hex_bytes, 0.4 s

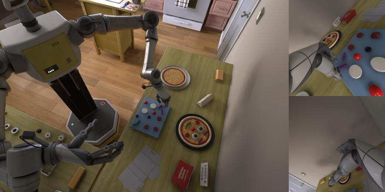R -121 486 172, 66 17 73, 74 -2 -67, 104, tips 9 -10 133, 25 112 135, 7 113 135, -11 113 131. L 123 934 540, 2 100 -1, -69 2 72, 7, tips 17 -34 122, 18 -67 124, 7 -47 80, -11 -44 71. Camera 1831, 0 84 54, 100 0 0

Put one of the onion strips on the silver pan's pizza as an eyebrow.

80080080080080080000080080080080080080080080080080080080080C80587481181781CEB0800800800800800800800800800800800800
